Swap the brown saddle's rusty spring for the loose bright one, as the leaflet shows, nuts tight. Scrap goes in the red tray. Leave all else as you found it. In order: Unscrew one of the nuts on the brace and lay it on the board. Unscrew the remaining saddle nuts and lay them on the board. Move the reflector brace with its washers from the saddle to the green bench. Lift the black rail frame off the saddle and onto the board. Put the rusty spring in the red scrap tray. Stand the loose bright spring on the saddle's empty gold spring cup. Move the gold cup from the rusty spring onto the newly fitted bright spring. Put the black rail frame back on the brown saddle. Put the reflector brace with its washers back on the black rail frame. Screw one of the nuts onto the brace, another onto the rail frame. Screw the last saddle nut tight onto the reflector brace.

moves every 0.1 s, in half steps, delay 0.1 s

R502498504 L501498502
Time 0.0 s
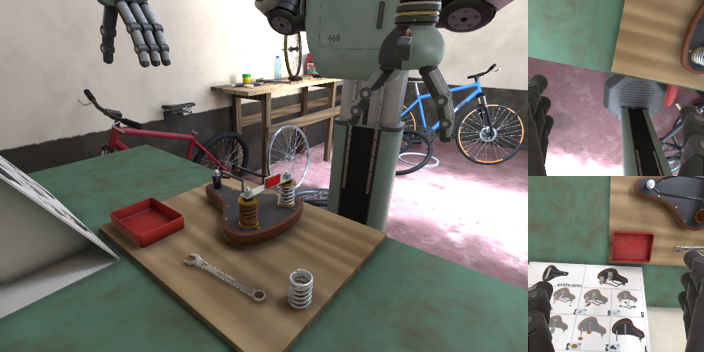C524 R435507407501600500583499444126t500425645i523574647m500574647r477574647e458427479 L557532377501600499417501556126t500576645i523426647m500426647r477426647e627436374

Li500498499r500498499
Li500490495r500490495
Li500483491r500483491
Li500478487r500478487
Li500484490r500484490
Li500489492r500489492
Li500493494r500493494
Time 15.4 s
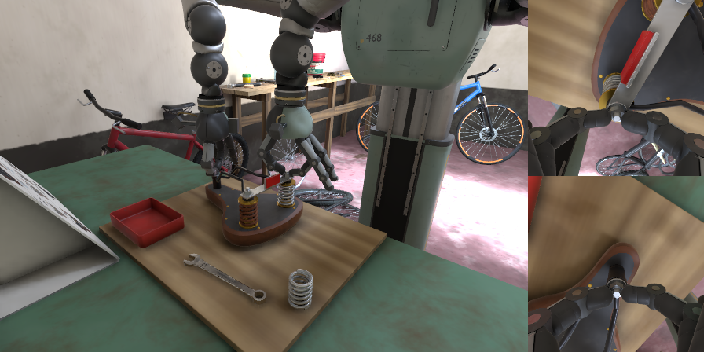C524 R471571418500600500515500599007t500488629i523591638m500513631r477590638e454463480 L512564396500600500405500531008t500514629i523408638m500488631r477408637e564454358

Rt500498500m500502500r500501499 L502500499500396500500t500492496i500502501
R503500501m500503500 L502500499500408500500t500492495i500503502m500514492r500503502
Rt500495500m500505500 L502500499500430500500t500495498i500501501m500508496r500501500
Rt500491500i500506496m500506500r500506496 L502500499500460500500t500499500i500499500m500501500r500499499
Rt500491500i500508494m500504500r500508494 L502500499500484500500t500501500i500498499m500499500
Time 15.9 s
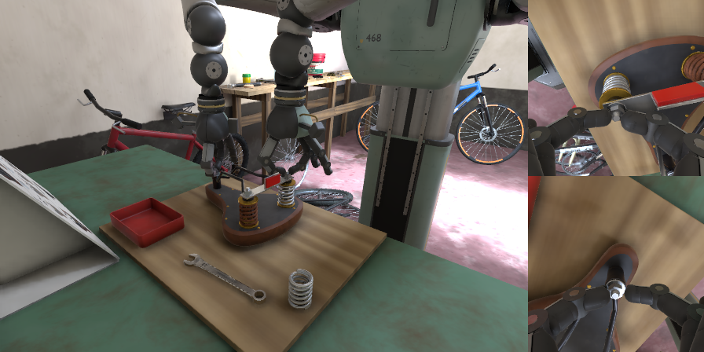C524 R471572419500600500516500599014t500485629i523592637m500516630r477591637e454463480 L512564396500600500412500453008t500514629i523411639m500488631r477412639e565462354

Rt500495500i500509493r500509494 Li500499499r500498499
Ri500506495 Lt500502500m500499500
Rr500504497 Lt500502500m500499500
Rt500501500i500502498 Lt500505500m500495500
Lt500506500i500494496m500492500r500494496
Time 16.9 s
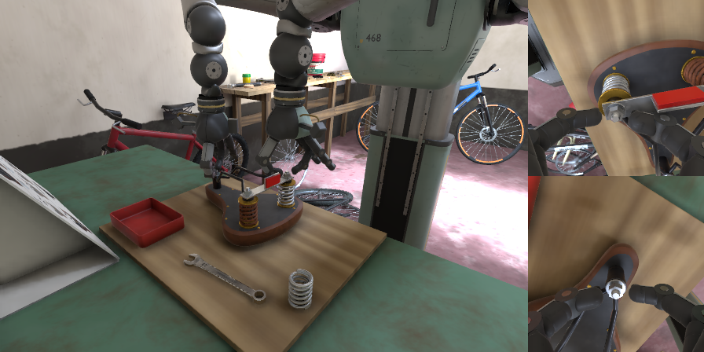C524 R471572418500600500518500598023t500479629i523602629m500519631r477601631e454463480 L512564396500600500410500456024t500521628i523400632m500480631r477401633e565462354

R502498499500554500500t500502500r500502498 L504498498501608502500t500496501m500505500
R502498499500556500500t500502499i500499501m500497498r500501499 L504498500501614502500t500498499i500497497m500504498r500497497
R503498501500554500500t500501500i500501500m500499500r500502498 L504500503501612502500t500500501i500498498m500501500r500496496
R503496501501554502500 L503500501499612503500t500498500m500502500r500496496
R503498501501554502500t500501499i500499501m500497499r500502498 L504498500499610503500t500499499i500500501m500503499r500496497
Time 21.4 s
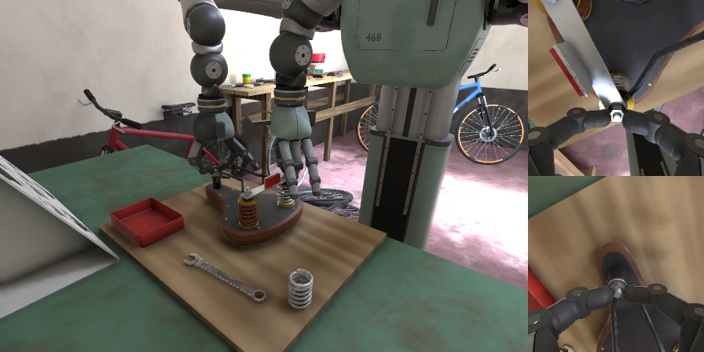C524 R471572418500600500585500552008t500488629i523594635m500514630r477596635e454466480 L512564396500600500464500593009t500515629i523403633m500488630r477407636e564447363

R503498501500446500500t500505497i500494504m500492496r500493505 L502500499499392498500i500504503e502530481
R503500501500446500500i500494504m500491496r500493504 L502500499499394498500
R501500502500446500500t500506496i500495503r500493504 L502500499499392498500i500504503r500501501
R501500502500448500500i500493504r500493504e503492492 L502500499499392498500
R501500502503448501500i500493504r500493504 L502500499499394498500
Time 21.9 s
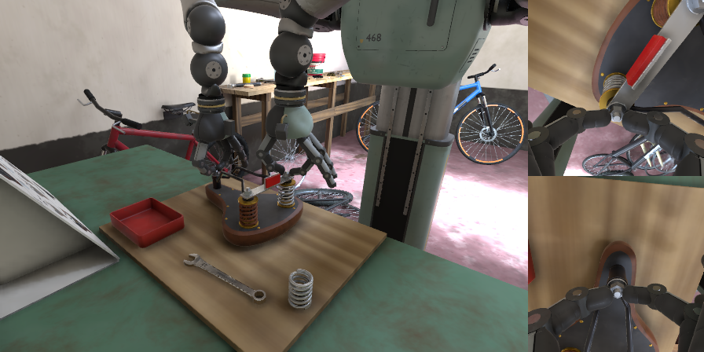C524 R471571418500600500549500587007t500488629i523586641m500513630r477587640e454464480 L512564396500600500402500519009t500515629i523407637m500488630r477409638e565456357

R503500501501452502500i500494503r500493504 L502500499500404500500
R503500501500460500500t500505498i500497502m500493497r500496502 L502500499500418500500m500504498
R501500502500474500500t500501499i500501499m500497499r500501499 L502500499500446500500t500499500m500502500
R501500502500488500500t500499500i500504498m500501500r500504498 L500500500500476500500t500501500m500499500
hold
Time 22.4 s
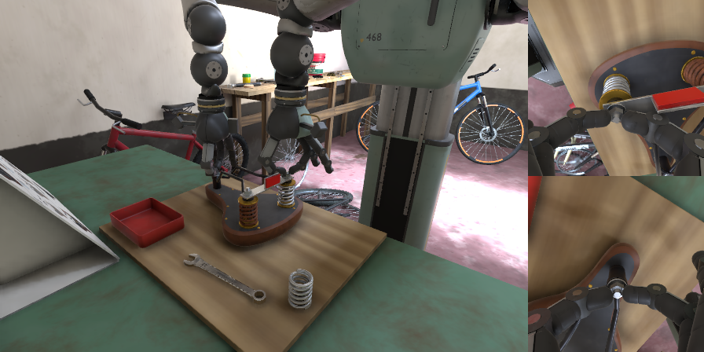C524 R471571418500600500516500599008t500488629i523580644m500513630r477581643e454463479 L512564395500600500413500451009t500514628i523408637m500488630r477409638e565463354

Rt500499500m500502500 Lt500502500m500499500
Rt500498500m500502500 Lt500503500m500499500
Rt500496500m500504500 Lt500504500m500497500
Rt500491500i500506496m500506500r500506496 Lt500505500i500496497m500493500r500496497
Ri500512492m500504500r500512492 Li500493495m500492500r500492494
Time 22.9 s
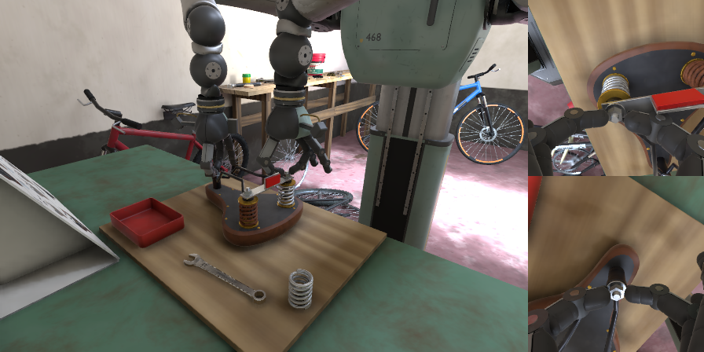C524 R471572418500600500515500599013t500485629i523584642m500516630r477585642e454463480 L512564395500600500413500450015t500517628i523408637m500485630r477409638e565463354

Rt500495500i500513491r500513491 Li500491494m500496500r500491493
Ri500511493r500511492 Li500493494r500492494
R504498500500514500500i500507495r500508494 L503498501500526500500i500496496r500495496e497486508
R504498500500538500500t500502501i500507495r500506495 L503498501498568501500t500499501i500498498r500497497
R503498501500552500500t500504501m500497501e499504498 L503498501499596503500t500496501m500503501
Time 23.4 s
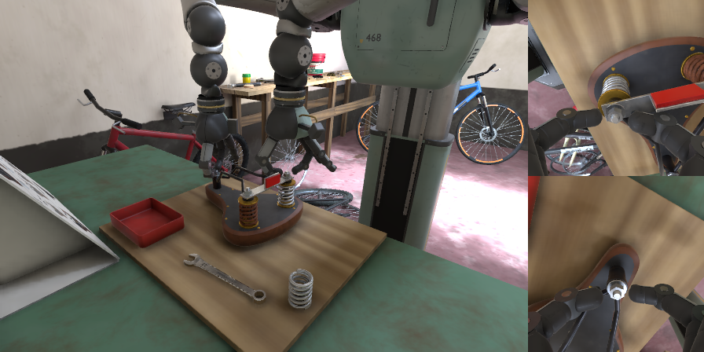C524 R471572418500600500523500597022t500479628i523599632m500519630r477601631e454463480 L512564395500600500407500463023t500521628i523402633m500480630r477399630e565462354

R503496501500556500500t500502500i500503498m500498500 L504498500501602502500m500505500r500499499
R502496499500556500500t500503498i500498502m500495498r500499501 L504498500500602500500
R502498499500556500500t500502500i500500499m500498500r500502498 L504498500500602500500t500499499m500503498r500500501
R503498501498554501500t500500499i500500499m500498499 L503498501501602502500t500501500m500501500r500499500
R503498501498554501500t500502499i500499500m500495498r500500499 L503498501501602502500t500500499m500502499r500501501
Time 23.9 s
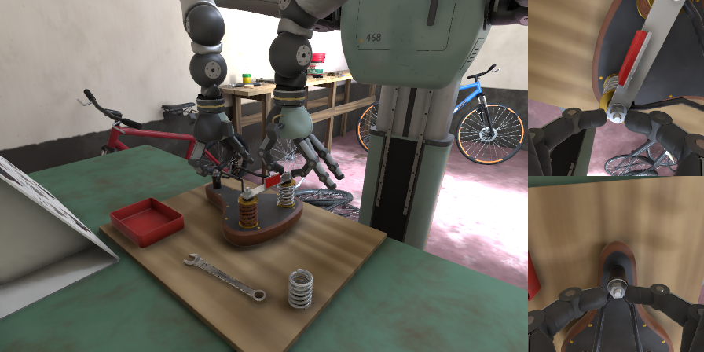C524 R471572418500600500569500573015t500483628i523600631m500515630r477600632e454465480 L512564395500600500416500555015t500517629i523400632m500485630r477397629e564454358

R503498501500554500500t500501501i500503497m500498501r500503497e500504496 L503498501501600502500t500498498i500500499m500505498r500503503
R503498501500556500500t500504501m500496501 L504498500501602502500t500498500i500497497m500502501r500501500
R502498499500544500500m500502501 L504498498501578502500t500496500i500497497m500504501r500498498
R502500499500522500500t500504500 L502500499500538500500t500496501m500503502
R502500499501508502500t500504500 L503500501500512500500t500496501m500504501
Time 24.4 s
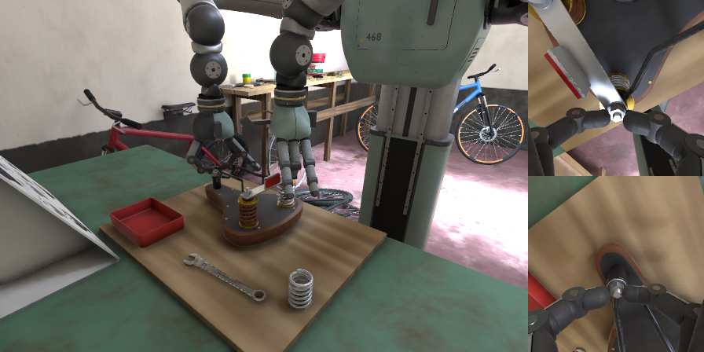C524 R471571418500600500594500535011t500486629i523599633m500514630r477599632e454466481 L512564395500600500483500599010t500515628i523401633m500488630r477401632e564447363

R503498501501504502500t500504500 L503498501500504500500t500501500m500501499
R504498500500496500500t500504500 L504500500500490500500t500499499i500498498m500505497r500499499e499500503
R504498500500484500500t500499500 L503500501500472500500i500500499m500505496r500501501
R503498501500470500500t500501499i500503497m500496499r500502498 L503500501500446500500t500497498i500501501m500506497r500502502
R504498500500456500500t500501498i500501499m500495498r500500499e502490495 L503500501500420500500t500497499i500501500
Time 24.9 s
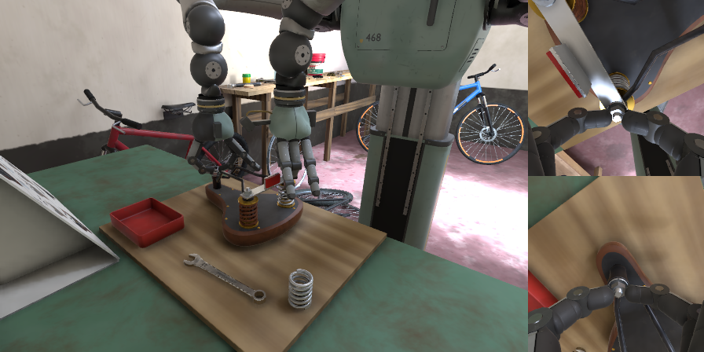C524 R471571418500600500591500540010t500488629i523599632m500516630r477599632e454466481 L512564395500600500472500596008t500514628i523403634m500489630r477402633e563446363

R504498500500448500500t500502498i500499501m500495498r500499501 L503500501500406500500r500502501
R503498501500444500500i500499501r500499501 L502500499500400500500i500500499
R503500501500446500500t500503498i500499501m500495498 L502500499499400498500i500504503r500501501
R503500501501446502500t500504498i500498501r500498501 L502500499499400498500i500504503r500504503
R503498501501446502500i500497502m500494498r500497502 L502500499499400498500
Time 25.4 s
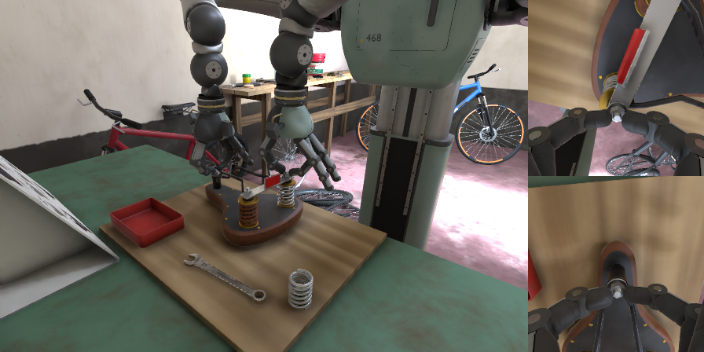C524 R471572418500600500562500579008t500488629i523597634m500514630r477597634e454465480 L512564396500600500408500539008t500514628i523405635m500489630r477403634e564454358

R503498501502446499500t500505497i500497502m500493497r500496503e503490492 L502500499500400500500i500503502r500502501e498526492
R501500502502448499500t500506497i500494504m500492496r500494504 L502500499500406500500r500501500
R501500502500456500500i500494504r500494504 L502500499500418500500m500505498r500501501
R501500502500468500500t500503498i500498501m500496498r500498501 L501500497499440498500t500499499i500500501m500503499r500501501
R501500502500484500500t500499500i500504498m500500501r500504497 L501500497499470498500t500501500i500499499m500501500r500500501
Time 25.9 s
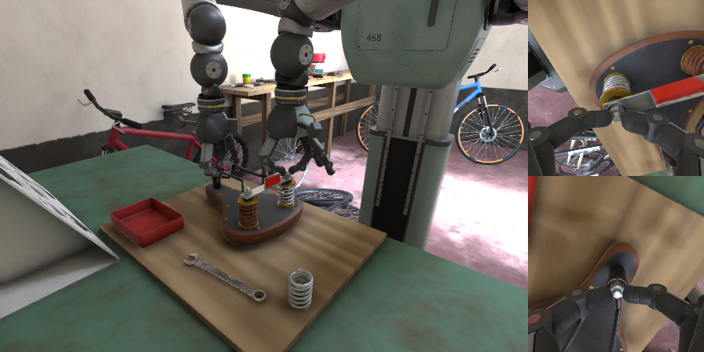C524 R471571418500600500520500598008t500488629i523590639m500513630r477590639e454463479 L512564396500600500410500457008t500514628i523409638m500489630r477407637e565461354

R501500502501510502500m500501500 L502500499500518500500m500499500
R501500502501536502500t500501500m500501500 L502500499501572502500t500501500i500498498m500501500
R503498501498550501500t500499500 L502500499499604503500i500498498m500499500
R503498501498554501500m500501500e500502500 L504500498499610503500t500501500
R503498501500556500500t500498500m500501500 L502498499501610502500t500502500i500498498m500498500e495466521
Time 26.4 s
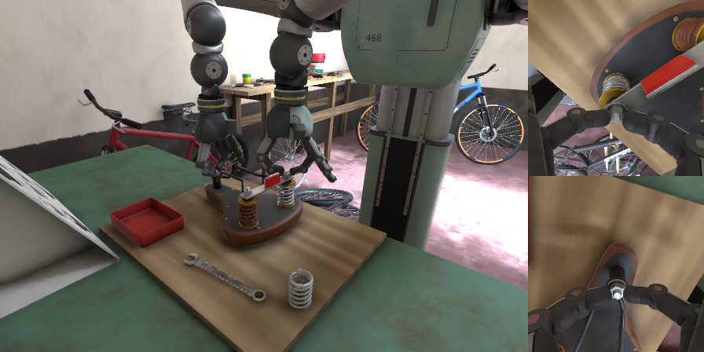C524 R471572418500600500542500591010t500487629i523594636m500514630r477594636e454464480 L512564396500600500400500504010t500515628i523411640m500487631r477407637e565459356

R502498499500556500500t500498500 L503498501500612500500i500496497
R502498499500554500500m500499500 L504498500500610500500i500496497
R503498501500554500500t500500501i500506495m500500501r500507495 L504500500501610502500t500500501i500488491r500494495
R504498500498554501500t500504500i500508493r500509493 L503500501501610502500t500496501i500485488m500504500r500490492
R504498500498554501500t500505500 L504498500501610502500t500495501m500505500
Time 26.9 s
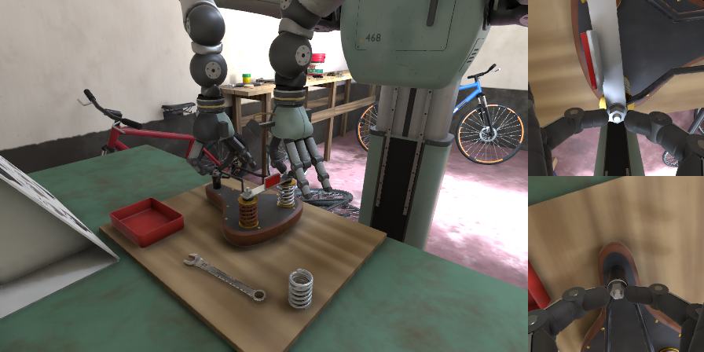C524 R471572418500600500581500558012t500485629i523597634m500515631r477598634e454465480 L512564396500600500452500588013t500516629i523409638m500486631r477405636e564450361

R503498501500542500500 L504498500501584502500t500498500m500505500
R502498499500522500500t500500499m500498499 L504498500500542500500t500499498i500495496m500502498r500498498
R504500498500508500500t500501498i500498501m500494497r500499501 L504500500500514500500t500497497i500499499m500505496r500502501
R504500500500502500500i500495504r500497503 Li500501501r500504503
R503498501500496500500t500502499i500495504r500495504 L503500501500490500500t500496499i500503503r500506505
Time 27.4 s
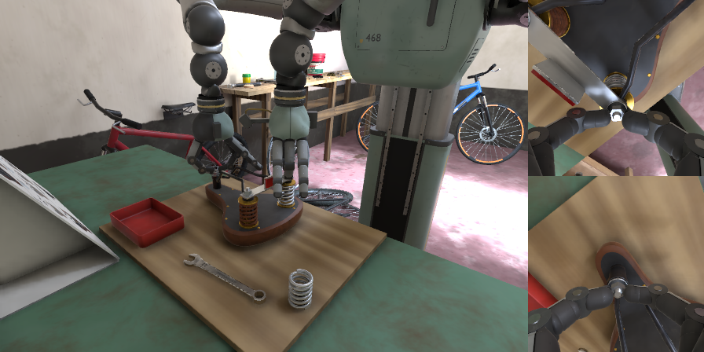C524 R471572418500600500594500535008t500488628i523601630m500514630r477602630e454467481 L512564396500600500502500600009t500515628i523400631m500488630r477399631e563445365

R503498501500486500500 L503500501500470500500t500496499i500505504m500506498r500506504
R502498499500470500500i500496503r500496503e502490495 L502498499500442500500i500505504m500507497r500506505
R502498499500456500500t500504498i500495504m500495498r500494504 L502498499500414500500t500496498i500506504r500507505e501522484
R503498501501450502500i500494504m500494497r500494505 L502500499500398500500t500495498i500506505m500508496r500507504
R503498501501448502500i500494504m500493497r500493505 L502500499500394500500t500494497i500506504m500509495r500507504
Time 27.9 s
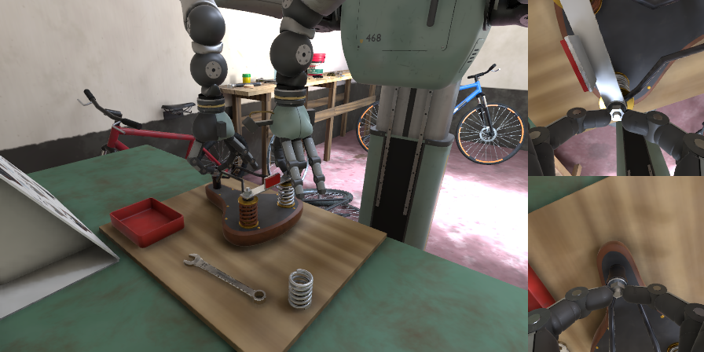C524 R471571418500600500582500558008t500488629i523594635m500514630r477595635e454465480 L512563396500600500452500588009t500514629i523406637m500488631r477408637e564448362

R503500501500446500500t500505497i500493504m500492496r500493504 L502500499499394498500i500507504r500507504
R503500501500446500500i500494504m500491496r500496502 L502500499499394498500t500493496i500504503m500510494r500505503
R501500502500448500500t500506496i500494504m500490495r500495503 L501500497499394498500i500505503r500506503
R501500502502446499500i500494503r500493504 L501500497500392500500i500505503r500506503
R501500502503450501500i500493504 L501500497500398500500i500501501r500506503e500528491
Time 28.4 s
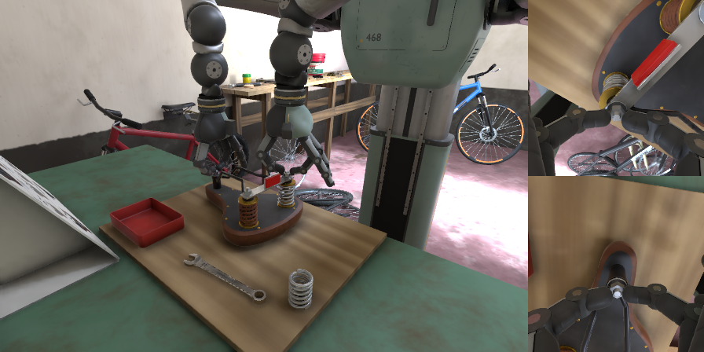C524 R471571418500600500544500590008t500488629i523586641m500513630r477587641e454464480 L512564396500600500400500507009t500514629i523414642m500488630r477417642e564457357

R501500502501456502500t500505497i500494503m500491496 L501500497500410500500t500494497i500501500m500510495
R501500502500468500500t500503499i500499501m500496498r500501500 L503500496499434498500t500497499m500505498r500501500
R501500502500484500500t500499500i500504498m500499500r500504498 L503500496499468498500t500501500i500501500m500501500r500497498
Rm500501500 L503500496500488500500i500500499m500499500
Rt500499500 Li500500499
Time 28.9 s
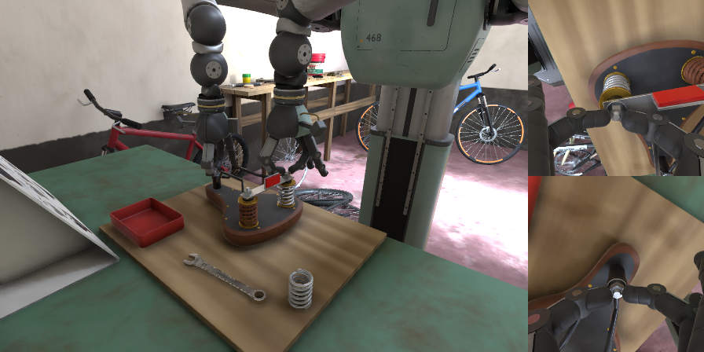C524 R471571418500600500515500599008t500487629i523582643m500513630r477584643e454463479 L512564396500600500413500450009t500514629i523420645m500487631r477420643e565462355

Rt500499500m500502500 Lt500502500i500500499m500499500
Rt500498500m500503500 Lt500503500i500500499m500498500
R503498501t500492501i500503498m500507500r500503498 Lt500506500i500490494m500494500r500497499
Rt500492500i500510494m500506500r500510494 Li500481488m500493500r500491495
Ri500512492m500503500r500512492 Li500480487r500485491
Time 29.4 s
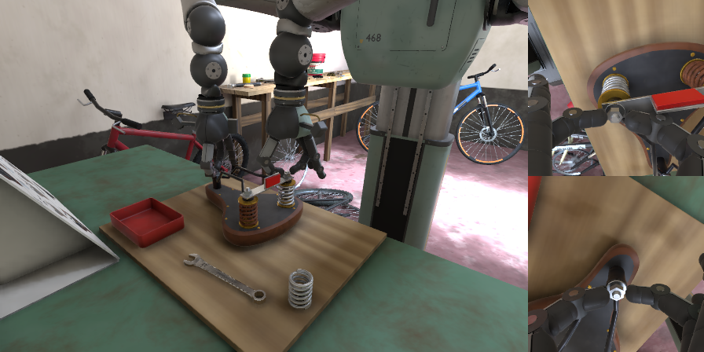C524 R471572418500600500516500599016t500484629i523586641m500517630r477586641e454463480 L512564395500600500414500450017t500518629i523423647m500483631r477417642e565462354

Ri500513491r500511492 Li500480486m500498500r500486491
R504498500500506500500i500509493 L503498501500510500500i500484488r500488492
R503498501500528500500i500507495r500507494e500500496 L503498501500540500500m500501500r500493495
R503498501500548500500t500504501m500498501 L503498501501566502500t500496500i500491493m500503500r500495496
R502498499498554501500t500501500m500500501 L504498503501576502500t500498500
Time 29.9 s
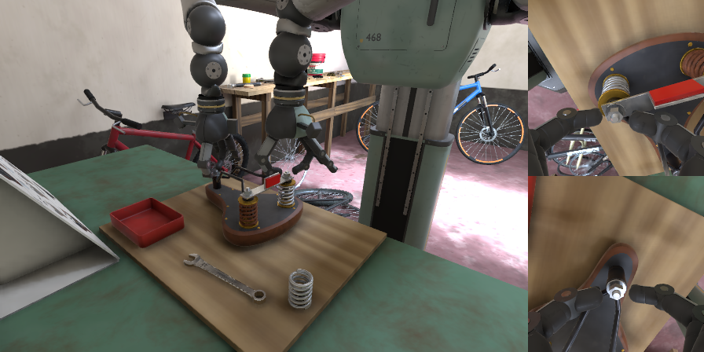C524 R471572418500600500530500596023t500479628i523601630m500519630r477599633e454463480 L512564395500600500405500468023t500521629i523400632m500480631r477399631e565461355

R502498499498554501500t500503500i500499501m500497499r500502498 L504500500500576500500t500498499i500499498m500503498r500500499
R503496501500556500500t500501500i500500499m500498500r500501499 L503498501500578500500t500499500i500498498m500502500r500500499
R503498501500556500500t500500499m500498499e501500497 L503498501501578502500t500501500i500498498m500501499
R503498501500554500500t500502499i500499501m500495498r500498501 L503498501501578502500t500498499i500498498m500505498r500499499e498474514
R504498500500554500500t500501500i500502499m500498500r500500499 L504498500501578502500t500499500i500497497m500501500r500496497
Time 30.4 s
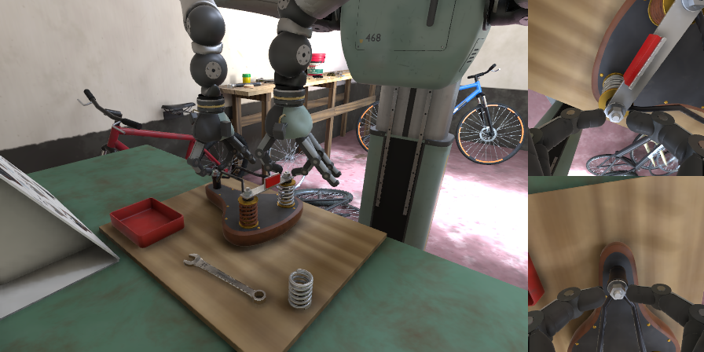C524 R471572418500600500573500568018t500481628i523601630m500517630r477602629e454465480 L512564396500600500408500539018t500519629i523400632m500483630r477402633e564456357

R503498501500556500500t500504501m500496501r500501499 L504498500499578503500t500496500m500504501
R503498501500550500500t500504501m500497502 L503500501501570502500t500496501m500503502
R502498499500532500500m500496501 L503498501500544500500t500496501m500504501
R502498499500514500500t500504500m500501500 L502498499500516500500t500496500m500505500
Rt500504500 L503498501500504500500t500496500m500501500
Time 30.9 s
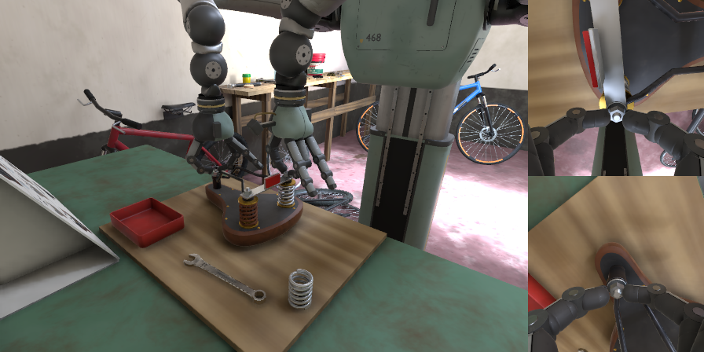C524 R471571418500600500594500534011t500485629i523603629m500513631r477603628e454466481 L512564396500600500443500582010t500515629i523401632m500488631r477398630e564450361

R502500499498498501500t500504500 L502500499500498500500t500499499i500497497m500503498r500501500
R502500499500488500500t500504500 L503500501500484500500t500499498i500499499m500505497r500503503
R503498501500476500500t500504500 L503500501500468500500i500501500r500506505
R504498500501462502500t500500499i500499501m500496498r500499501 L502500499500446500500t500497498i500501501m500506497r500506505
R504498500501450502500t500501498i500497503m500493497r500495504 L503498501500430500500r500504503
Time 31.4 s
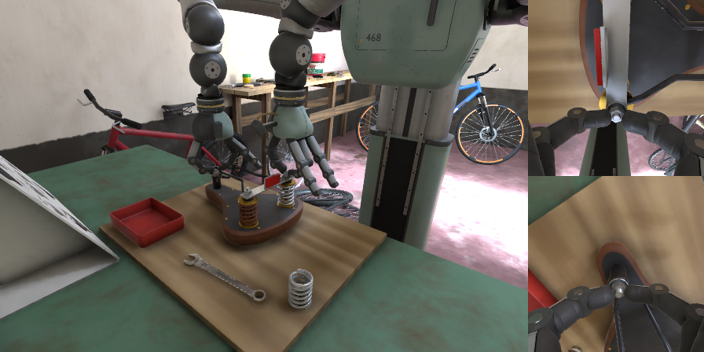C524 R471571418500600500590500544009t500489630i523603629m500515631r477603629e454466481 L512564396500600500431500572008t500514628i523404635m500488630r477401632e564451360

R504500500500446500500i500495504r500494505 L503498501500424500500i500499499
R503500501500446500500t500502498i500495504r500494505e502492495 L503500501500424500500r500497498
R503498501500446500500t500503498i500496503r500494504 L503500501500426500500i500501501m500507497r500497498
R503498501500444500500t500504498i500494504r500494505 L502500499500424500500t500497499i500503502r500498499e499520494
R501498502500446500500i500494505m500494497r500493505 L502500499499424498500t500496499i500505504m500509496r500501500
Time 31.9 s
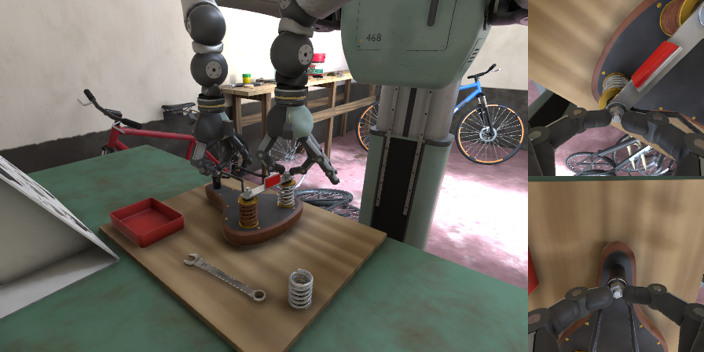C524 R471571418500600500557500582008t500488629i523597634m500513630r477595635e454464480 L512564396500600500401500510008t500514628i523404635m500488630r477406636e565457356

R501498502501448502500t500505497i500493505m500493497r500494504 L502500499499426498500
R503500501501454502500i500493504m500492496r500494504 L502500499500434500500t500495498i500505503m500510495r500503502
R503500501500462500500t500504498i500497502m500495498r500498501 L502500499500446500500t500497498i500502501m500507496r500502502
R501500502500476500500t500501500i500503498m500499500r500502499 L502500499500468500500t500499499i500499499m500502499r500500501
R501500502500498500500t500499500i500506497m500501500r500504498 L502500499500502500500t500501500i500496497m500499500r500499499
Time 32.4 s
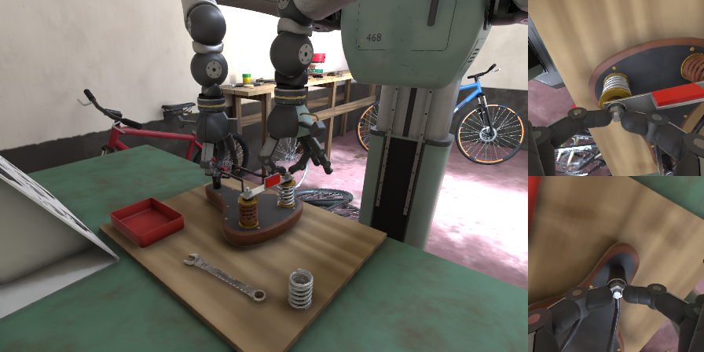C524 R471571418500600500518500598008t500488629i523589639m500513630r477588640e454463480 L512563396500600500412500452008t500514628i523410639m500488631r477408638e565462354

R501500502500526500500 L502500499500552500500
R503500501500546500500e500500496 L502500499500592500500i500498499r500497498
R503498501500554500500 L503500501501608502500t500501500
R503498501500556500500t500498500m500502500 L504500500499612503500t500503500m500499500r500496497e497464517
R503498501500556500500m500501500 L504500500499612503500m500499500
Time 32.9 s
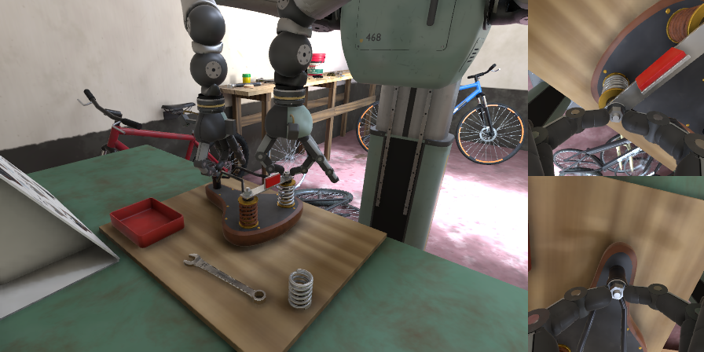C524 R471571418500600500548500588010t500487629i523594636m500514630r477593638e454463480 L512564396500600500401500516010t500515628i523406636m500487631r477407637e565458356

R503498501500554500500t500498500 L503498501500612500500t500503500
R502498499500554500500t500498500i500501499r500502498 L503498501501612502500t500501500m500499500
R504498498500554500500t500502500i500509493m500498500r500510491 L503498501501610502500t500497501i500491492m500503500r500491492
R504498500500554500500t500505500m500496500 L504498500501612502500t500495501m500506500
R503498501498548501500m500500501e501500497 L504498500500598500500m500503500r500492493e496470524
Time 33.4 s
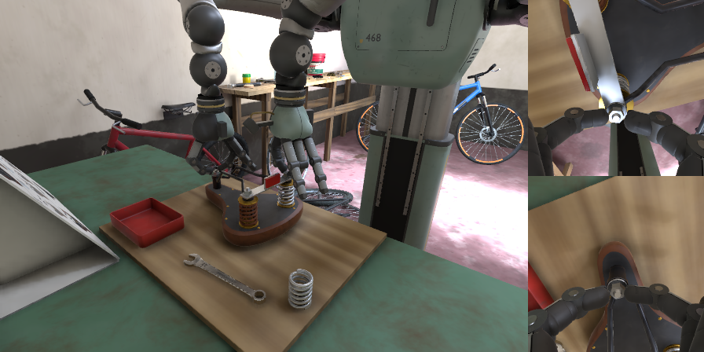C524 R471571418500600500585500553012t500485629i523598634m500515630r477594637e454466481 L512564396500600500464500593012t500516629i523404635m500486631r477403634e564449361

R502498499498530501500t500504500m500501500 L503498501500558500500t500500499m500502499
R502498499500514500500t500500499i500501499m500498499 L503500501500522500500t500498498i500496497m500505496r500500501
Rt500501498i500497503m500493497r500503497 Lt500496497i500500499m500509494r500504503
Ri500494505r500501499 L503500501501496502500t500495497i500504503m500511494r500506505
R503498501501490502500r500499500 L503498501500478500500t500496498i500506505m500508496r500506505
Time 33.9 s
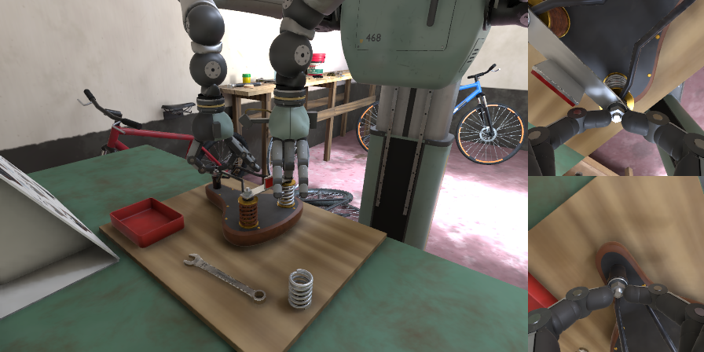C524 R471571418500600500594500535008t500488628i523601630m500514630r477597634e454466481 L512564396500600500501500600008t500514628i523401632m500488630r477400631e563445365

R503498501501476502500 L503498501500456500500t500495498i500506505m500509496r500506505
R502498499500460500500t500503498i500495504r500501500 L503498501500424500500i500507505m500510495r500506505
R500500500500452500500i500494504m500493497r500501499 L503498501500402500500t500494497r500507505
R500500500500448500500t500504498i500493505m500492496r500500499 L501500502499394498500i500505503r500507504
R503498501500446500500r500497502 L500500500499394498500i500506503r500507504
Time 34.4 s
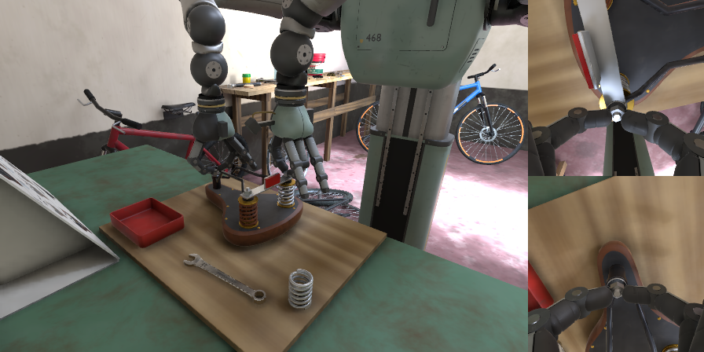C524 R471571418500600500579500562008t500488628i523593637m500513630r477594636e454465480 L512563396500600500442500582007t500514629i523410639m500489631r477409638e564449361

R503498501500446500500t500505497i500494504m500491495r500493504 L502500499500394500500i500506503r500507504e503528483
R501500502500446500500i500494503m500490495r500493504 L502500499500392500500i500506503r500507504
R502500499501446502500t500506497i500495503r500493504e501492493 L502500499499392498500i500506503r500507503
R502500499501448502500i500495502r500493504 L501500497499396498500i500506503r500505502
R501500502500454500500i500495503r500493504 L501500497500406500500
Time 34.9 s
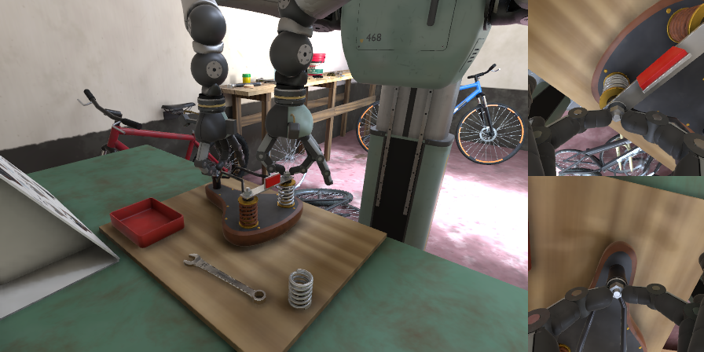C524 R471571418500600500538500592007t500488628i523585642m500513630r477586641e454464480 L512563396500600500400500496007t500514628i523418643m500489631r477420644e565458356

R501500502500462500500t500504498i500497501m500493497r500497502 L501500497500424500500t500496498i500502501m500507497
R501500502502478499500t500501499i500501499m500498499r500502499 L501500497500454500500t500499499i500498499m500502499r500499500
R501500502502492499500t500499500i500503498m500501500r500505497 L503500496500482500500t500501500m500499500
R501500502500498500500
Rt500499500m500502500 L502500499500500500500t500502500i500498499m500499500
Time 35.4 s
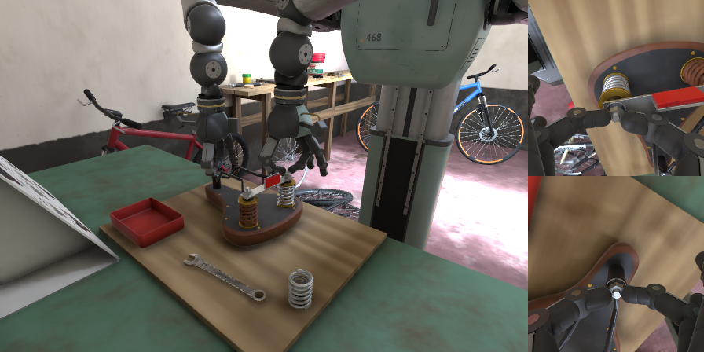C524 R471571418500600500515500599008t500487628i523583642m500513630r477585642e454463480 L512563396500600500413500450009t500514628i523420644m500488631r477420644e565463354

Rt500498500m500502500 Lt500502500m500499500
Rt500495500i500501500m500504500 Lt500505500m500497500
Rt500491501i500508496m500505500r500507496 Lt500507501i500491495m500493500r500491495
Rt500493500i500511493r500510493 Lt500505501i500486492m500492500r500486492
Ri500513491r500512491 Li500485490m500495500r500482488
Rt500498500i500510492r500510493 Li500488491m500499500
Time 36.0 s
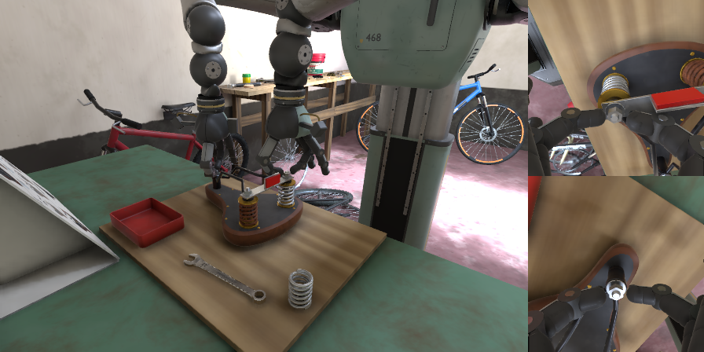C524 R471572418500600500515500599020t500481629i523590639m500518630r477591638e454463480 L512564395500600500413500450020t500520629i523412640m500482631r477413641e565463354

R504498498500504500500i500508494 L505498502500508500500t500501500i500495495r500491492
R502498499500524500500i500505496r500504497e501500493 L504498500500546500500i500495496r500494495
R503498501500544500500t500503500i500503497m500499500r500502498 L503498501501588502500t500497500i500493494m500502500
R503498501498554501500t500502500 L503498501501608502500t500496500m500505500e496468515
R503498501498554501500t500503499i500499500m500497499r500499500 L503498501499610503500t500498499i500496496m500503498
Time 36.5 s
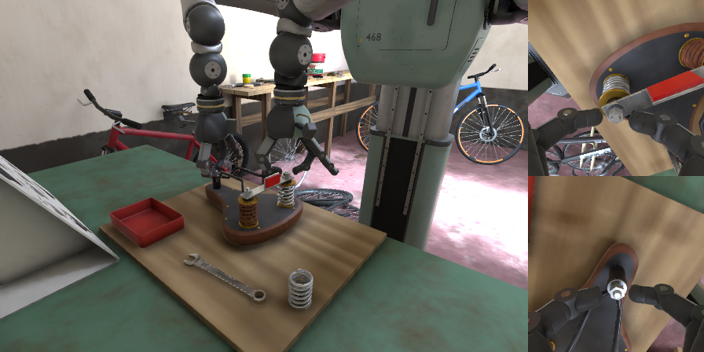C524 R471571418500600500532500595022t500479629i523602630m500519630r477602630e454463480 L512564396500600500402500482023t500521629i523402633m500481631r477398630e565460355

R503498501500556500500t500501500i500502498m500499500r500501500 L502498499499612503500t500500501i500497497m500501500
R503498501500556500500e501502493 L504498500500612500500t500501500m500501500
R504498498500554500500t500502499i500504497m500497499r500500501 L504498500500610500500t500499499i500498498m500504499r500502502
R504498498500554500500t500500501i500504496m500500501r500501500 L504498500501612502500t500499500i500496497m500501500r500499500
R503498501500556500500t500504501m500496501 L503500501501612502500t500496500m500503500e496468524
